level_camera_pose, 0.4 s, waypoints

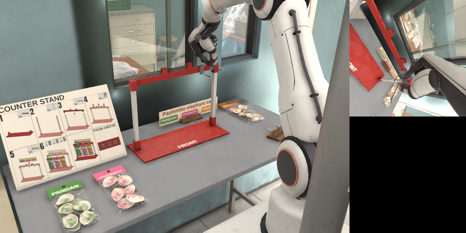R 144 368 1298, 44 85 29, -64 8 76, 0, tips 30 50 177, 30 83 180, 8 50 102, -13 47 96, -28 48 87. Base. Camera 722, 0 43 90, 100 1 0
R536592575544585529436508576000t500500500i500500500m500500500r500500500l500500500 B500500500

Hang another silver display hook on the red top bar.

R508589572547583530440505579000t501507498i499493498m500500501r500500499l501500501
